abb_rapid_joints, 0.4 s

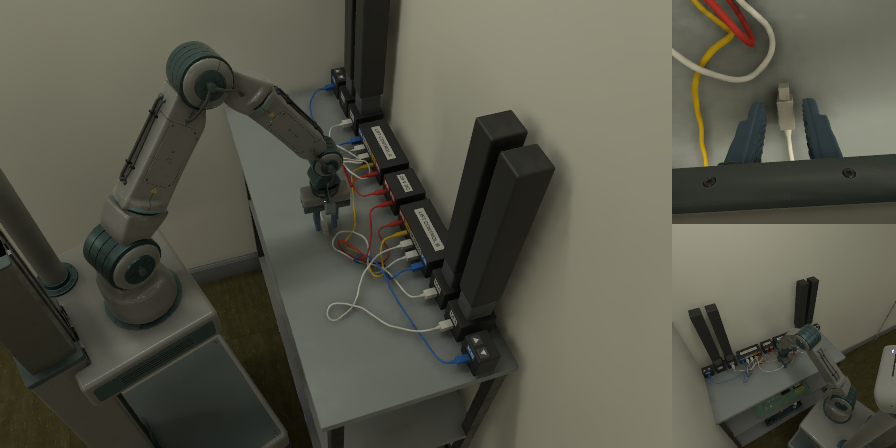R joints -11 35 -18 114 14 34 96, 515 -41 30, -2 -4 -100, -93 37 1, 30. Torso joints 545. Base. Camera -1 -788 1168, 37 50 -78, 81 -59 0
MoveAbsJ [-10.9,35.3,-18.3,113.8,14.0,34.3,95.6], vmax, fine, tool0;
g_MoveTo 30.4;
Set_torso [544.9];
Set_base [0.0,0.0,0.0];

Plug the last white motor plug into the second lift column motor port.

MoveAbsJ [-9.9,36.4,-17.2,114.1,15.1,32.7,94.4], vmax, fine, tool0;
